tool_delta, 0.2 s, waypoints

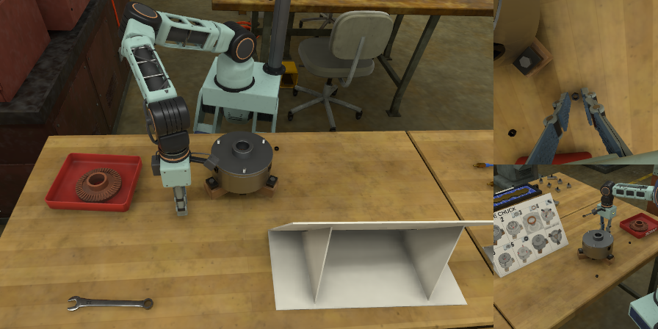R -127 692 507, 0 100 0, 15 0 -99, 24. Base. Camera 1583, 4 73 69, 100 -6 0

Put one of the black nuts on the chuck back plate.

R500500500500500500477
